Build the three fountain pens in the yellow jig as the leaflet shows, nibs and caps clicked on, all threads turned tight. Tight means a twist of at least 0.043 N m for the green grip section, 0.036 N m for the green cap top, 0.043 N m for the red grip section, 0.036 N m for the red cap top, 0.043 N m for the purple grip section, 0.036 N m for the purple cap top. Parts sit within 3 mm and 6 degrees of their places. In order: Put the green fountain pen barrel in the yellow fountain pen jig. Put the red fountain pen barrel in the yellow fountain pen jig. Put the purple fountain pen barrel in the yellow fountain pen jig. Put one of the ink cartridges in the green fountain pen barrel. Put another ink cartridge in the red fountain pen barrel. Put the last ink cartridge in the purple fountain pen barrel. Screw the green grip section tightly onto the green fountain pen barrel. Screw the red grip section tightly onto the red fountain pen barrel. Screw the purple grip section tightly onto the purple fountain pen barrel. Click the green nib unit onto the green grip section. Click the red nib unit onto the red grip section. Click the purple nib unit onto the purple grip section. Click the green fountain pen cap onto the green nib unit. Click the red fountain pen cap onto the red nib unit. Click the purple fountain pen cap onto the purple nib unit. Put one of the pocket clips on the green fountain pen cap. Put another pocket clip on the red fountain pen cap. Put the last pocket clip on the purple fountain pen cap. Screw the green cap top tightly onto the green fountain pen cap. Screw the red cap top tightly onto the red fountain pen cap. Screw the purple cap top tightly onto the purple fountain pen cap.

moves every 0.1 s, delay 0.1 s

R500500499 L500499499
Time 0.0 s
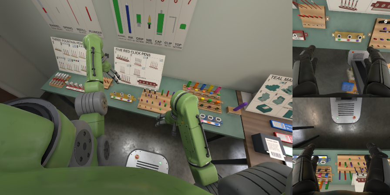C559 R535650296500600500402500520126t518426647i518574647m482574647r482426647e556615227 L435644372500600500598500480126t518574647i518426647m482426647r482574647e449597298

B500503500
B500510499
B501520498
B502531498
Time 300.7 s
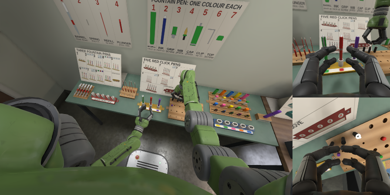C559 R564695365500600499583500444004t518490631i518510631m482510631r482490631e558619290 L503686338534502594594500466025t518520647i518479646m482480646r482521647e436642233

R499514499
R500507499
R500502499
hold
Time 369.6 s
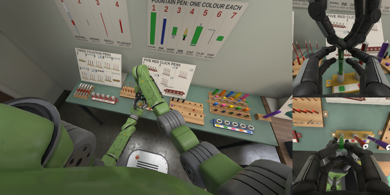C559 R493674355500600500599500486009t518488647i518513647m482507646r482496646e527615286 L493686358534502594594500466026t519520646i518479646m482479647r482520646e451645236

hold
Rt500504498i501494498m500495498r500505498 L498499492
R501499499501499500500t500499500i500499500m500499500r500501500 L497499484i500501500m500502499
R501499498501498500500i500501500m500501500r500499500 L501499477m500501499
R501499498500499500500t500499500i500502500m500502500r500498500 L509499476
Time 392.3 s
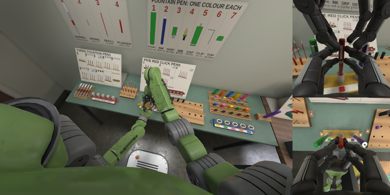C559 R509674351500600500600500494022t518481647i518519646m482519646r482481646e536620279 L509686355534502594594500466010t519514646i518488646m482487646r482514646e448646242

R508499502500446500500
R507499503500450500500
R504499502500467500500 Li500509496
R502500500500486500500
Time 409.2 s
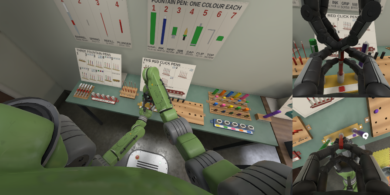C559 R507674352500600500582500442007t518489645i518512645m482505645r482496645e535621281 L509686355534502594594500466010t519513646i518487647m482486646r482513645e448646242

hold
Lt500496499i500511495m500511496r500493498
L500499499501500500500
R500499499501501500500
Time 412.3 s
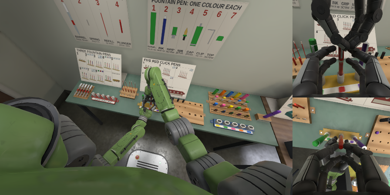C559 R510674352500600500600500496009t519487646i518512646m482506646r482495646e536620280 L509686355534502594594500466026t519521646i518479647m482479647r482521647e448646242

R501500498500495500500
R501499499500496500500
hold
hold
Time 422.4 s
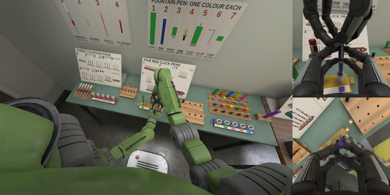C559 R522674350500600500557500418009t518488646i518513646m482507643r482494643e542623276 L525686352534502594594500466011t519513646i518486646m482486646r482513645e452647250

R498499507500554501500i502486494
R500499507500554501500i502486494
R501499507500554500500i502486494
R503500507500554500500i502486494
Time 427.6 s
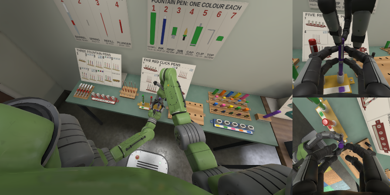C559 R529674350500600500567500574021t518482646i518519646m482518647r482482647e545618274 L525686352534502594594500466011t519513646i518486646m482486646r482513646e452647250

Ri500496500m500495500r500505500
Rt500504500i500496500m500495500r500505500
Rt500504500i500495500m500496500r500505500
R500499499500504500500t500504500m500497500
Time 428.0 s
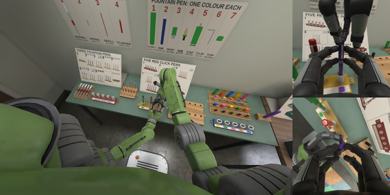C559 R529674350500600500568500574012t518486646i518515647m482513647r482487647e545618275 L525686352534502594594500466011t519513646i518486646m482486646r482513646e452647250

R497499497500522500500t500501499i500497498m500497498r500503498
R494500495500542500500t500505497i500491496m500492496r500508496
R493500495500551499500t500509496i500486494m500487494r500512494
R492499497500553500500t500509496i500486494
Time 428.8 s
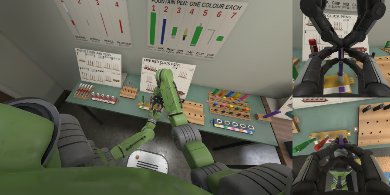C559 R523674349500600499589500454009t518488646i518513646m482506644r482494644e543622275 L525686352534502594594500466011t519513646i518486646m482486646r482513645e452647250

R494499505501554500500
R495499506501553500500
R496499506500553500500
R498499507500554500500
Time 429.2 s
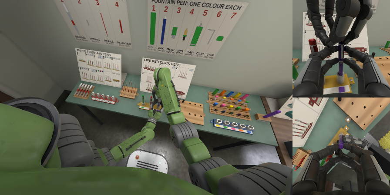C559 R521674351500600500538500408009t518488646i518513646m482506644r482494644e542624277 L525686352534502594594500466011t519513646i518486646m482486646r482513646e452647250

R500499507500554500500
R502499507500553500500
R503499507500553500500
R504499506500554500500
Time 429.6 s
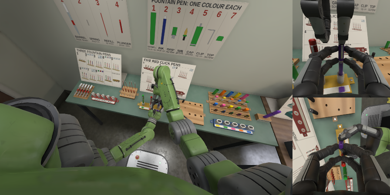C559 R521674354500600500461500408009t518488646i518513646m482506644r482494644e541624281 L525686352534502594594500466011t519513646i518486646m482486646r482513645e452647250

R506499505500554500500
R507499503501554500500
R508499502501553500500
R508499501500553500500
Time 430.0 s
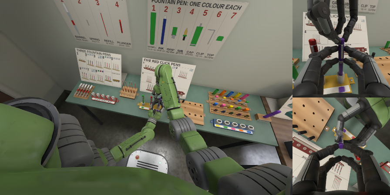C559 R524674357500600500404500473009t518488646i518513646m482506644r482494644e542626283 L525686351534502594594500466011t519513646i518486646m482486646r482513645e452647249

R508499499500553500500
R508499497500554500500
R508499496500554500500
R507499495500550500500t500507497i500490496m500493497r500507497
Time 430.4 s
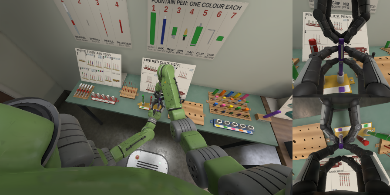C559 R528674357500600500413500550009t518487646i518513646m482506644r482494644e543628282 L525686352534502594594500466011t519513646i518486646m482486646r482513645e452647249

R504499496500532500500t500502499i500496499m500498499r500502499
R502499498500513500500t500499500i500501500m500501500r500499500
Rt500499500i500501500m500501500r500499500
R499500499500497500500t500499500i500502500m500502500r500498500
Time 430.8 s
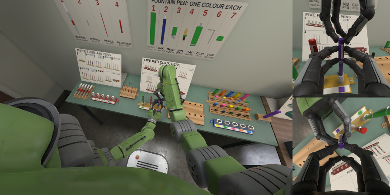C559 R529674356500600500432500573012t518486646i518514646m482507644r482493644e543628282 L525686352534502594594500466011t519513646i518486646m482486646r482513645e452647250

R497500501500478500500t500498500i500502500m500502500r500498500
R494499502500458500500t500496500i500504500m500504500r500496500
R493499502500448500500i500502500m500503500r500497500
R492499501500446500500t500499500i500502500m500507501r500493501
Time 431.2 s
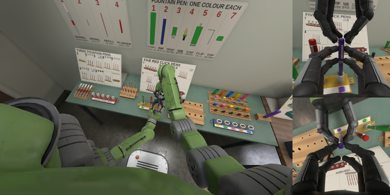C559 R527674357500600500408500540018t518483646i518517646m482510644r482490644e543627283 L525686352534502594594500466011t519513646i518486646m482486646r482513645e452647250

R492500500500446500500t500500501m500507501r500493501
R492499498500446500500i500502500m500506501r500494501
R492499496500446500500t500499500m500504501r500496501
R493499495500447500500m500502501r500498501
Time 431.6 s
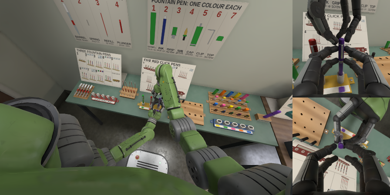C559 R523674357500600500412500453021t518482647i518519646m482517646r482482646e541625283 L525686352534502594594500466011t519513646i518486646m482486646r482513645e452647250

R494500493500447500500
R495499493500447500500
R497499492500446500500
R498499491500446500500
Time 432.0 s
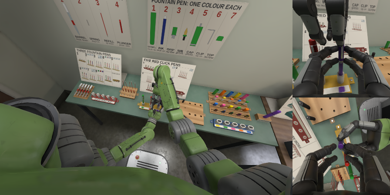C559 R521674354500600500472500404022t518481646i518519646m482519646r482481646e541624281 L525686352534502594594500466011t519513646i518486646m482486646r482513645e452647250

R500500490500446500500
R501499490500446500500
R503499491500447500500
R504500492500447500500
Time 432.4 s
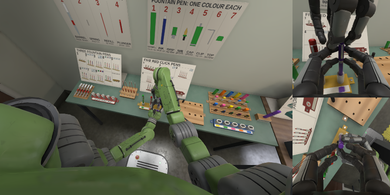C559 R521674350500600500549500413022t518481646i518519646m482519646r482481646e541624277 L525686352534502594594500466011t519513646i518486646m482486646r482513645e452647250

R506500493500446500500
R507499494500446500500
R508499496500446500500
R508499497500446500500
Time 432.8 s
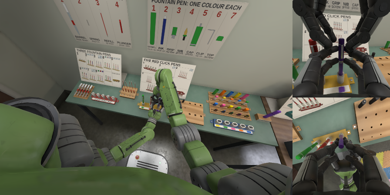C559 R524674348500600500597500475022t518481646i518519646m482519646r482481646e543622274 L525686352534502594594500466011t519513646i518486646m482486646r482513645e452647250

R508499499500447500500
R508499501500447500500
R508500502500446500500
R507500503500449500500
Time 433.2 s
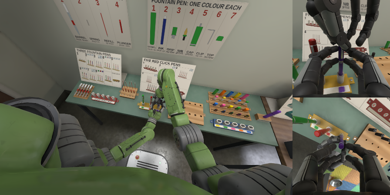C559 R527674349500600500591500542022t518481646i518519646m482519646r482481646e544620274 L525686352534502594594500466011t519513646i518486646m482486646r482513645e452647250

R504499502500467500500
R502499500500486500500
R500499499500496500500
hold
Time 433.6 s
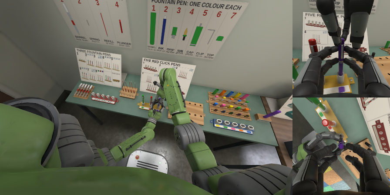C559 R529674350500600500566500575022t518481646i518519646m482519646r482481646e545618274 L525686352534502594594500466011t519513646i518486646m482486646r482513645e452647250

R500499499
hold
Rt500502500i500498500m500498500r500502500
R500499499500501500500t500504500i500496500m500496500r500504500
R500499499500502500500t500504500i500496500m500496500r500504500
Rt500504500i500496500m500496500r500505500
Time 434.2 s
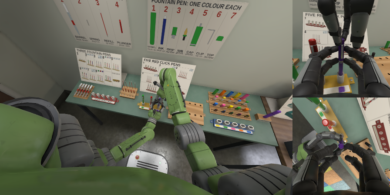C559 R529674350500600500567500574015t518484646i518516646m482516646r482484646e545618275 L525686352534502594594500466011t519513646i518486646m482486646r482513645e452647250

Rt500504500i500496500m500496500r500505500
Rt500504500i500496500m500496500r500505500
R500500498500504500500t500501499i500498499m500499499r500501499
R497500497500522500500t500504498i500492497m500494497r500506497
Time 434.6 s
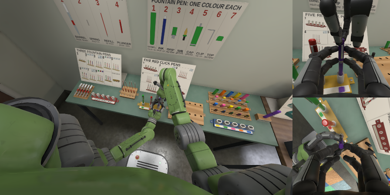C559 R529674350500600500568500573011t518487647i518514647m482512646r482489646e545618275 L525686352534502594594500466011t519513646i518486646m482486646r482513646e452647250

R494500495500542500500t500508496i500487494m500489495r500510495
R493499496500552500500t500510496i500486494m500488495r500511495
R492499497500553500500t500510496i500486494r500509496
R492499499500554499500r500508497
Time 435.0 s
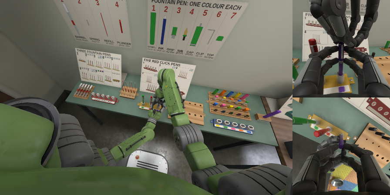C559 R526674348500600500599500512009t518488646i518513646m482506643r482494644e544621274 L525686352534502594594500466011t519513646i518486646m482486646r482513645e452647250

R492499500500554500500
R492499502501554500500
R493499503500554500500
R494499504500554500500
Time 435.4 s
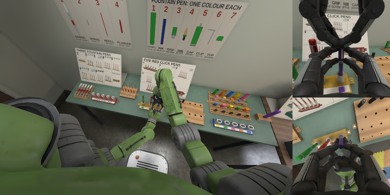C559 R523674349500600500583500445009t518488646i518513646m482506644r482494644e543623275 L525686352534502594594500466011t519513646i518486646m482486646r482513645e452647250

R495499505500553500500
R496499506500554500500
R498499507500553500500
R500499507500554500500
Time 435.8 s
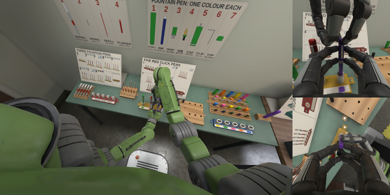C559 R521674352500600499519499402009t518488646i518513646m482506644r482494644e541624278 L525686352534502594594500466011t519513646i518486646m482486646r482513645e452647250

R501499507501554500500
R503499507501554500500
R505499506500553500500
R506499505500553500500
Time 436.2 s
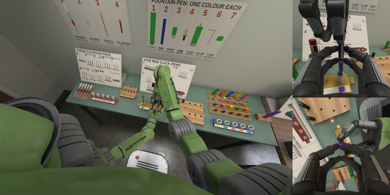C559 R522674355500600500443500418009t518488646i518513646m482506644r482494644e541625281 L525686352534502594594500466011t519513646i518486646m482486646r482513645e452647250

R507499504500553500500
R508499502500554500500
R508500500500554500500
R508499499500554500500
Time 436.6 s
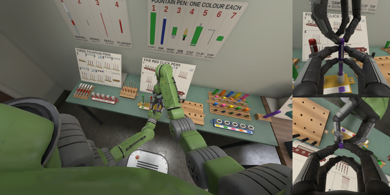C559 R525674357500600500401500483009t518488646i518513646m482506644r482494644e542626283 L525686351534502594594500466011t519513646i518486646m482486646r482513645e452647249

R508499497500553500500
R508499496500553500500
R507499495500550500500t500507497i500490496m500494498r500506497
R504499496500533500500t500502499i500496499m500498499r500502499
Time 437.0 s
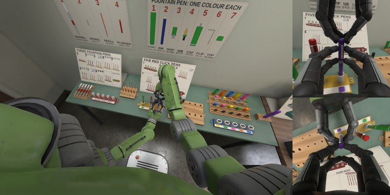C559 R528674356500600500424500565009t518488646i518513646m482506644r482494644e543628282 L525686352534502594594500466011t519513646i518486646m482486646r482513645e452647250

R502500498500513500500t500499500i500501500m500501500r500499500
R500499499500503500500t500499500i500501500m500501500r500499500
R499499499500497500500t500498500i500502500m500502500r500498500
R497499501500478500500t500498500i500502500m500502500r500498500
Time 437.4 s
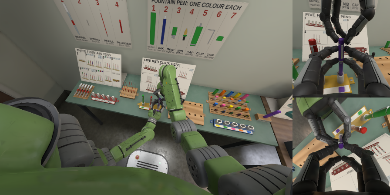C559 R529674356500600500432500573013t518486646i518514646m482508644r482493644e544629282 L525686352534502594594500466011t519513646i518486646m482486646r482513645e452647250

R495500503500458500500t500496500i500504500m500504500r500496500
R493499503500448500500t500497500i500503500m500506501r500493501 Lt500494497i500508497m500507498r500491497
R492499501500446500500m500507502r500492502
R491499499500446500500i500501500m500506502r500493502
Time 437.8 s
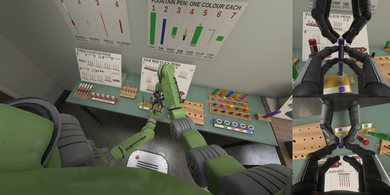C559 R526674357500600500401500511020t518482646i518518646m482514645r482486645e542626283 L525686352534502594594500466011t519513646i518486646m482486646r482513646e452647250

R492500498500446500500i500501500m500505501
R493499496500446500500m500503501
R493499495500446500500r500498500
R494499494501447500500
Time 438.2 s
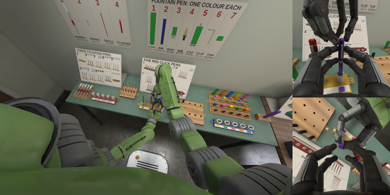C559 R523674356500600500417500444021t518482646i518519646m482518646r482482646e541625283 L525686352534502594594500466011t519513646i518486646m482486646r482513646e452647250

R495500492500447500500
R496499491500446500500
R498499491500446500500
R500499491500446500500
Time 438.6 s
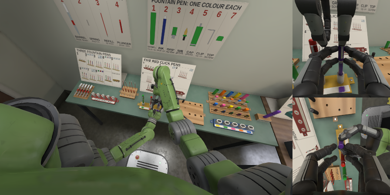C559 R521674353500600500492500400021t518482646i518519646m482519647r482481646e541625280 L525686352534502594594500466011t519513646i518486646m482486646r482513646e452647250

R501500491500447500500
R503500491500447500500
R504499492500446500500
R506499493500446500500
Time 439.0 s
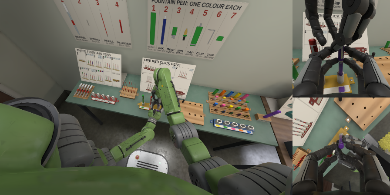C559 R522674350500600500566500424021t518482646i518519646m482519647r482481646e542624276 L525686352534502594594500466011t519513646i518486646m482486646r482513646e452647250

R507499494500447500500
R508500495499446500500
R508500497500446500500
R508499499500447500500e503490498 Le500501500
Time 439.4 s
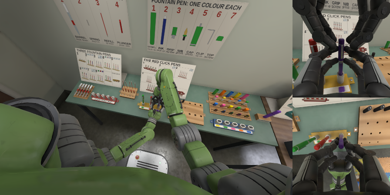C559 R525674348500600500600500494021t518482646i518519646m482519647r482481646e543622274 L525686352534502594594500466011t519513646i518486646m482486646r482513646e452647250

R508499500500447500500
R508499502500446500500
R507499503500449500500
R505499502500467500500
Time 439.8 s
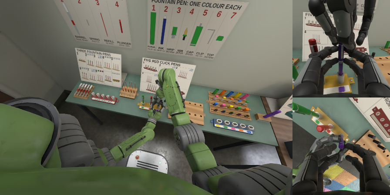C559 R528674349500600500575500566021t518482646i518519646m482519647r482481646e545618274 L525686352534502594594500466011t519513646i518486646m482486646r482513646e452647250

R502500500500486500500
Lm500509497r500491496
hold
hold
Rt500504500i500496500m500495500r500504500
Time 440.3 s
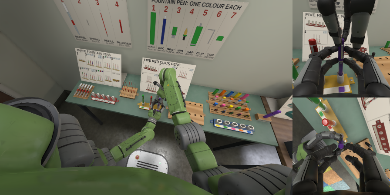C559 R529674350500600500566500575021t518482646i518519646m482519647r482481646e545617275 L525686352534502594594500466011t519513646i518486646m482486646r482513645e452647250

R500499499501502500500
Rt500504500i500496500m500495500r500504500
Rt500504500i500496500m500495500r500504500
Rt500504500i500496500m500496500r500504500
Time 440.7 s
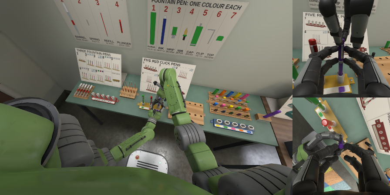C559 R529674350500600500568500574012t518486646i518514646m482513647r482485646e545617274 L525686352534502594594500466011t519513646i518486646m482486646r482513645e452647250

R499499498500503500500t500499500i500498500r500504500
R497499497500522500500t500502499i500497498m500497498r500502499
R494500496500542500500t500506497i500491496m500492496r500506497
R493500496500552500500t500511496i500486494m500487494r500511495
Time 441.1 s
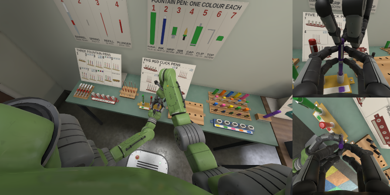C559 R528674349500600500582500557011t518486646i518513646m482509646r482489646e545618274 L525686352534502594594500466011t519513646i518486646m482486646r482513645e452647250

R492499497500553500500i500486494m500489495r500511495
R491499498500554500500
R492499500500554500500
R492499502500554500500r500508497
